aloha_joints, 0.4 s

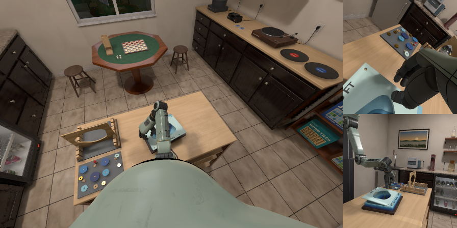R joints 2 23 74 36 -109 -106, 550 87 107, 0 0 -100, -37 93 0, 21, tips 19 36 149, 31 76 150, 8 76 150, -13 49 80. Torso joints 783. Base. Camera 103 -11 954, 59 -9 -80, -15 -99 0
[0.037, 0.396, 1.283, 0.623, -1.909, -1.846, 0.18, 0.019, 0.036, 0.149, 0.031, 0.076, 0.150, 0.008, 0.076, 0.150, -0.013, 0.049, 0.080, 0.783, 0.000, 0.000, 0.000]

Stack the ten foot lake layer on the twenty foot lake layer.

[0.033, 0.416, 1.235, 0.618, -1.907, -1.843, 0.32, 0.019, 0.027, 0.149, 0.031, 0.085, 0.150, 0.008, 0.085, 0.150, -0.013, 0.049, 0.080, 0.783, 0.000, 0.000, 0.000]
